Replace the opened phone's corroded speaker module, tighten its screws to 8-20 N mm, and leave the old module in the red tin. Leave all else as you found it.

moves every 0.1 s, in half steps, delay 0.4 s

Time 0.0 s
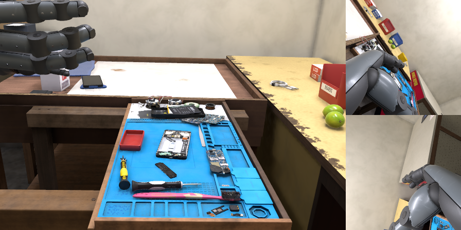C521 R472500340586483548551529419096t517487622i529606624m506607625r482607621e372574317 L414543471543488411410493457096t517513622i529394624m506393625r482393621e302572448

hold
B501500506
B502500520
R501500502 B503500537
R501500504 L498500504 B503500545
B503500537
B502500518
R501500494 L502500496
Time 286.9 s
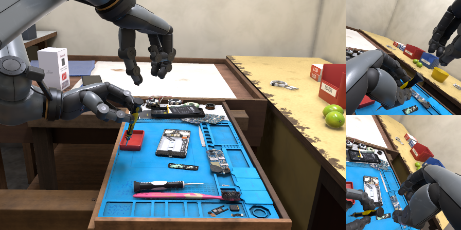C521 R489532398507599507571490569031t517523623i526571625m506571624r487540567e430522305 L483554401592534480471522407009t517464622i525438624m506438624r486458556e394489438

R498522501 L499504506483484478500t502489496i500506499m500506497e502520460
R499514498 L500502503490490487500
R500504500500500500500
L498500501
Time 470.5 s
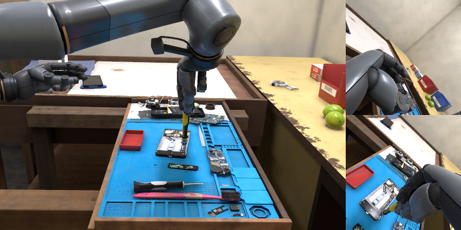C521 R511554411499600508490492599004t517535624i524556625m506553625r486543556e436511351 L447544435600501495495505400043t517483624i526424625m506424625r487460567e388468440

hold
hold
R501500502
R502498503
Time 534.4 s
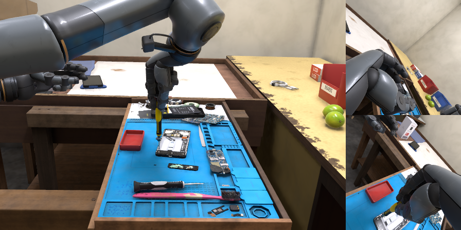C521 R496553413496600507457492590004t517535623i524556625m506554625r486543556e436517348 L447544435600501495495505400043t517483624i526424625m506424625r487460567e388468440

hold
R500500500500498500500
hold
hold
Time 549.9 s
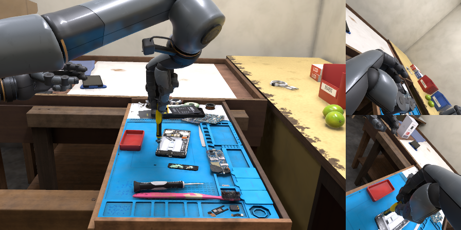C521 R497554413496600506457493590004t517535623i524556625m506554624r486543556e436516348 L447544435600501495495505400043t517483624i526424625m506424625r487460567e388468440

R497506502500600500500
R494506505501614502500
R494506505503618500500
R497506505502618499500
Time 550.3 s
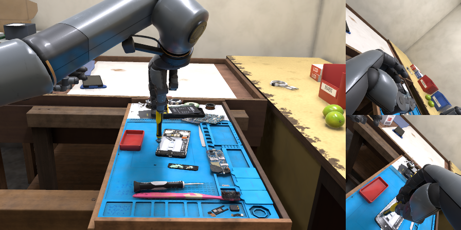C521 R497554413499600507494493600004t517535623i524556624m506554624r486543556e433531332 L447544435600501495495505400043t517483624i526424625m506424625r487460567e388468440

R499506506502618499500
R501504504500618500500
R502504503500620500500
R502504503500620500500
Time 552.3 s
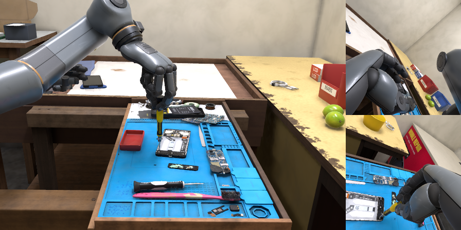C521 R497554414507600497590493458004t517535623i524556624m506554624r486543556e425538354 L447544435600501495495505400043t517483624i526424625m506424625r487460567e388468440

R499498498500380500500
R500498497502382499500
R502498496502382499500
R502498496501382502500
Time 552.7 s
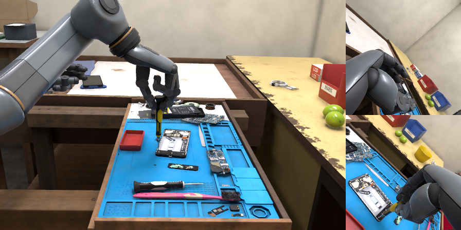C521 R496554413506600503591494540004t517535623i524556624m506554624r486543556e426543333 L447544435600501495495505400043t517483624i526424625m506424625r487460567e388468440

R503496500501386502500
R503496500503404500500
R501496502503422500500
R501498502500432500500
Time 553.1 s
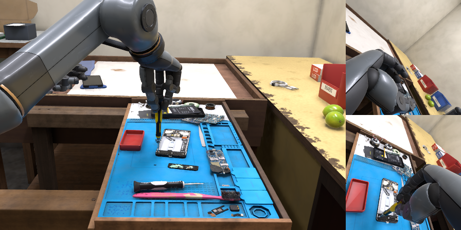C521 R496554413502600506528494596004t517535623i524556624m506554624r486543556e431535328 L447544435600501495495505400043t517483624i526424625m506424625r487460567e388468440

R501498502500450500500
R500498500500476500500
hold
hold
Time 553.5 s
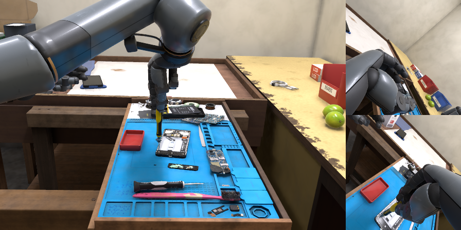C521 R497554413497600507466492594004t517535623i524556624m506554624r486543556e436520342 L447544435600501495495505400043t517483624i526424625m506424625r487460567e388468440

hold
hold
R498502501
R498504501
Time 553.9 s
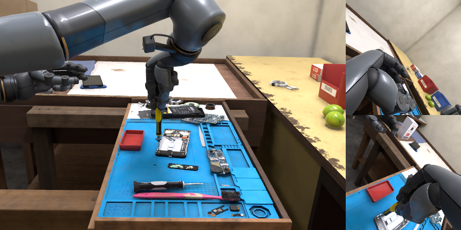C521 R497553413496600507456492590004t517535623i524556624m506554624r486543556e436516347 L447544435600501495495505400043t517483624i526424625m506424625r487460567e388468440

hold
hold
hold
R500500500
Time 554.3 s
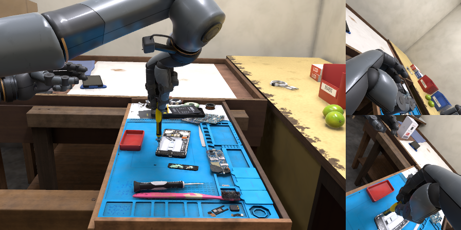C521 R497554413496600507457492590004t517535623i524556624m506554624r486543556e436516347 L447544435600501495495505400043t517483624i526424625m506424625r487460567e388468440

R500502500
hold
R500502500
R500502500
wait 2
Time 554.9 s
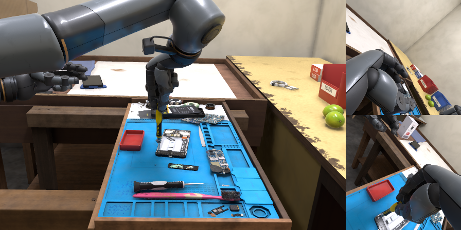C521 R497555413496600507457492590004t517535623i524556624m506554624r486543556e436516347 L447544435600501495495505400043t517483624i526424625m506424625r487460567e388468440

R500502500500530500500
R498502501500558500500
R496502498500568500500
R497504500500582500500
R498504504501602502500
R497504505503614500500
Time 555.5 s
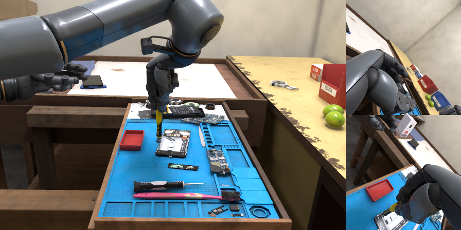C521 R497555414498600507470493595004t517535623i524556624m506554624r486543556e435524339 L447544435600501495495505400043t517483624i526424625m506424625r487460567e388468440

R497504505502618499500
R498504504502618499500
R499504506502618499500
R501502504500620500500
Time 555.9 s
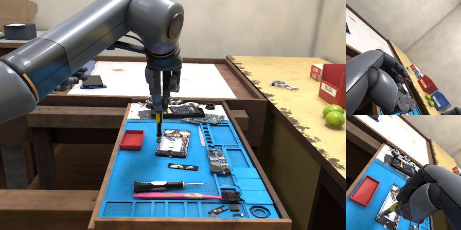C521 R497555413502600506535494594004t517535623i524556624m506554624r486543556e430537326 L447544435600501495495505400043t517483624i526424625m506424625r487460567e388468440

R502502503500620500500
R504504502500620500500
R503502500499618498500
R500502500499588498500
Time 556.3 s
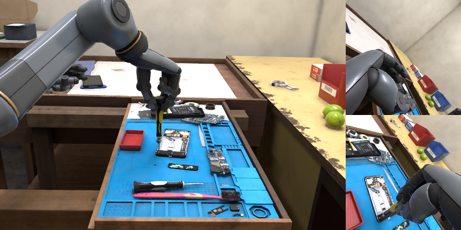C521 R497555414506600503594493534004t517535623i524556624m506554624r486543556e427542335 L447544435600501495495505400043t517483624i526424625m506424625r487460567e388468440

R498502501499542498500
hold
hold
R502502499
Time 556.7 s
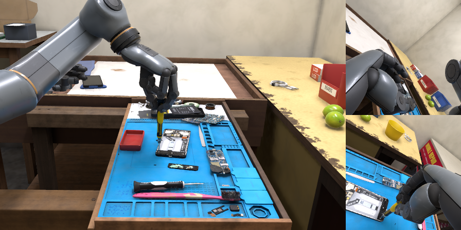C521 R497555414506600498588493452004t517535623i524556624m506554624r486543556e426537356 L447544435600501495495505400043t517483624i526424625m506424625r487460567e388468440

R501496502
R500492500500492500500
R499492498500452500500
R496496495500408500500e510536403
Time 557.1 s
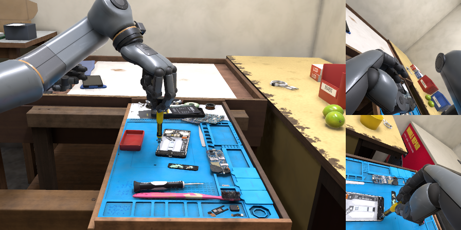C521 R497555414507600497582493443004t517535623i524556624m506554624r486543556e425536358 L447544435600501495495505400043t517483624i526424625m506424625r487460567e388468440

R493500495500386500500
R495500497500382500500
R496498498500382500500
R498498497500380500500e508488423
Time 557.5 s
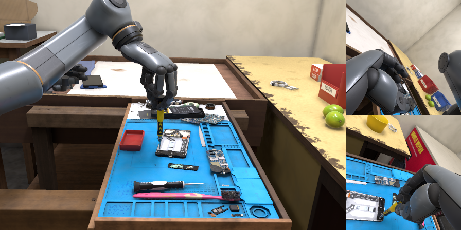C521 R497554414507600498593493465004t517535623i524556624m506554624r486543556e426540348 L447544435600501495495505400043t517483624i526424625m506424625r487460567e388468440

R499498496500380500500
R500496497502382499500t500511497m500495498
R502496499503382500500
R503496500501386502500
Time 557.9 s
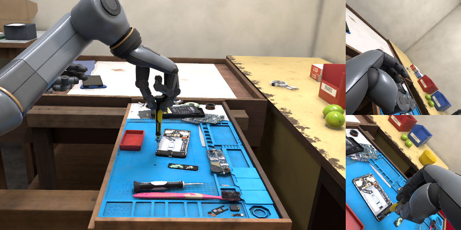C521 R496554413506600503587494548004t517535623i524556624m506554624r486543556e427542328 L447544435600501495495505400043t517483624i526424625m506424625r487460567e388468440

R504494502503402500500
R502496503503420500500
R501498502500430500500
R500498503500448500500
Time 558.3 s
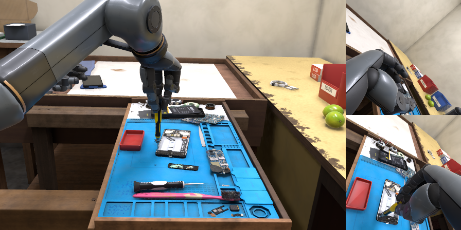C521 R496554413501600506520494598004t516535623i524556624m506554625r486543556e433531329 L447544435600501495495505400043t517483624i526424625m506424625r487460567e388468440

R500498503500476500500
hold
Rt502509497i500494498
R500500497500500500500t501507498i500495498m500496498
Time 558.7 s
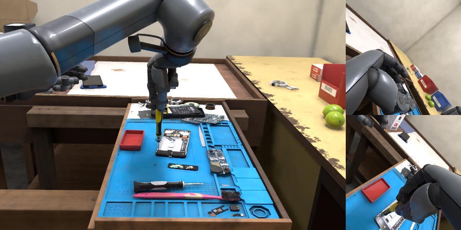C521 R496554413497600507462492592004t516535623i524556624m506554625r486543556e436517345 L447544435600501495495505400043t517483624i526424625m506424625r487460567e388468440

R500500497
R500500500
hold
R500502500
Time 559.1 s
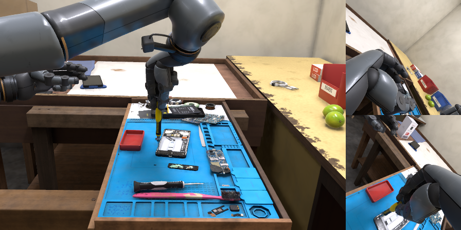C521 R497553413497600507457492590004t516535623i524556625m506554625r486543556e436516346 L447544435600501495495505400043t517483624i526424625m506424625r487460567e388468440

R500504500
hold
hold
hold
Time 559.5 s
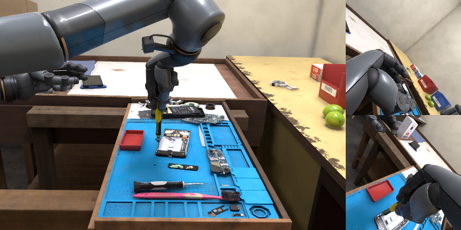C521 R497554413496600507457492590004t516534623i524556624m506554625r486543556e436516346 L447544435600501495495505400043t517483624i526424625m506424625r487460567e388468440

R499498498
R500498497
hold
hold
hold
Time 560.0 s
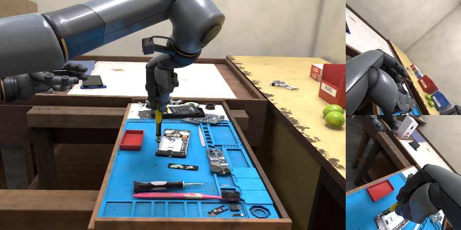C521 R497554413496600507457492590004t516534623i524556624m506554625r486543556e436516346 L447544435600501495495505400043t517483624i526424625m506424625r487460567e388468440

hold
R500502500
hold
R500504500
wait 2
Rt501508498i500496499
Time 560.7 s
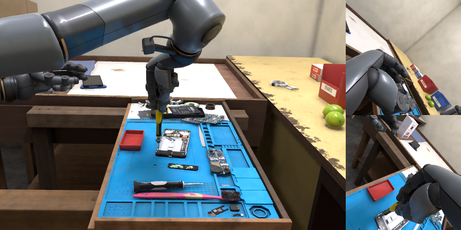C521 R497554413496600507457492590004t516534623i524556624m506554625r486543556e436516346 L447544435600501495495505400043t517483624i526424625m506424625r487460567e388468440

hold
R500504500t501509498i500495499
Rt501510497i500494498m500495498
Rt502511496
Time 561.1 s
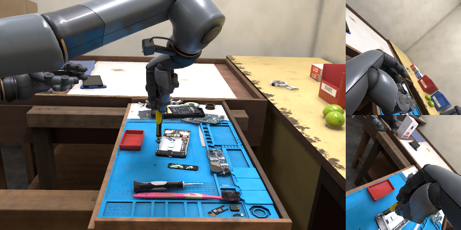C521 R497555413497600507457492590004t516534623i524556624m506554625r486543556e436516346 L447544435600501495495505400043t517483624i526424625m506424625r487460567e388468440

Rm500495497
R500502500i500494498
R500500500t501511497
R500496500
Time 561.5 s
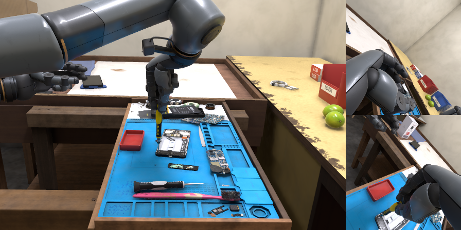C521 R497554413497600507457492590004t516535623i524556625m506554625r486543556e436516346 L447544435600501495495505400043t517483624i526424625m506424625r487460567e388468440

hold
hold
hold
R500498503
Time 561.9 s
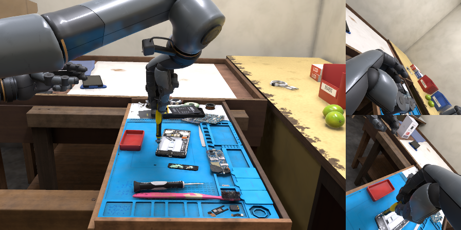C521 R497554413496600507457492590004t517535623i524556625m506554624r486543556e436516346 L447544435600501495495505400043t517483624i526424625m506424625r487460567e388468440

hold
hold
hold
R499500498
hold
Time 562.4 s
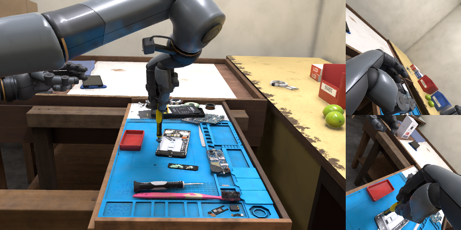C521 R497554413496600507457492590004t517535623i524557625m506554624r486543556e436516347 L447544435600501495495505400043t517483624i526424625m506424625r487460567e388468440

R499500498
hold
hold
R500500500
R500502500
